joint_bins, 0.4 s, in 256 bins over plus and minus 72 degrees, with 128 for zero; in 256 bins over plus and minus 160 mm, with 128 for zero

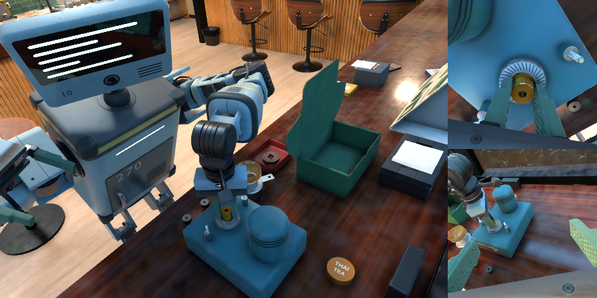R joints 74 83 14 138 -73 76 34, 344 -282 322, 77 48 -42, 51 -86 -7, 110. L joints 134 8 -93 80 -71 93 20, 494 -15 117, 0 0 -100, -79 -61 0, 26. Torso joints 426. Base. Camera 846 -325 650, -58 55 -60, 74 66 -12

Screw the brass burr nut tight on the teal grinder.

128 128 128 128 128 128 128 255 122 129 136 129 121 133 46 46 128 128 128 128
